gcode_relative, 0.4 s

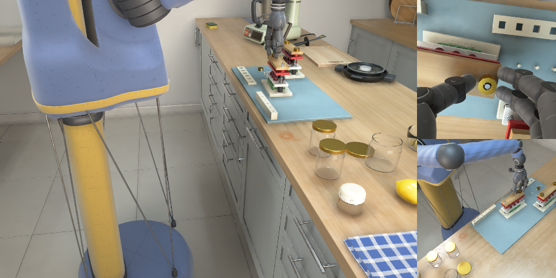R 732 43 1085, 1 0 -100, 24 97 0, 28, tips 0 -26 176, 15 24 178, -15 25 178. Base. Camera -206 -1273 1518, 37 79 -48, 91 -42 0

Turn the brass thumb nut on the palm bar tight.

G91 G1 X1.7 Y-0.1 Z0.9 A-0.4 B0.2 C38.3 S28.8
